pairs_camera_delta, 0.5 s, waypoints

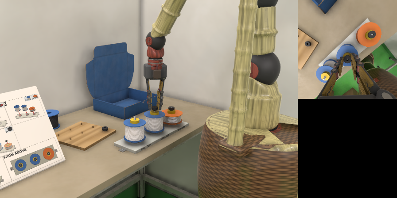R 25 24 1422, -1 95 30, 98 -5 18, 26. Base. Camera 596, 1 -95 -30

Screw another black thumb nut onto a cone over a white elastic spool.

position x=+0 y=+1 z=+0 rotation rx=-0.7 ry=+62.3 rz=+19.7 grip=-10 | base forward=+0 left=+0 turn_left=+0.0
